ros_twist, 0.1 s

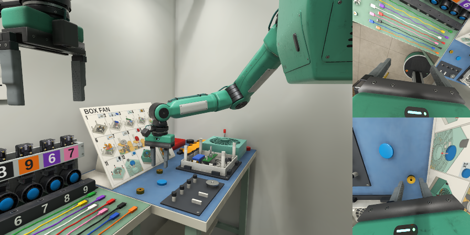R 535 -267 38, 0 0 -100, 100 -4 0, 42. L 529 229 322, 0 0 -100, 0 -100 0, 110. Base. Camera 228 511 336, 29 -95 -13, -96 -30 1

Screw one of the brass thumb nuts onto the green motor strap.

right_twist: {linear: {x: -0.002, y: -0.002, z: -0.029}, angular: {x: 0.00, y: 0.00, z: 0.00}}
right_gripper: {position: 0.042}
left_twist: {linear: {x: 0.000, y: 0.000, z: 0.000}, angular: {x: 0.00, y: 0.00, z: 0.00}}
left_gripper: {position: 0.110}
cmd_vel: {linear: {x: 0.000, y: 0.000}, angular: {z: 0.00}}
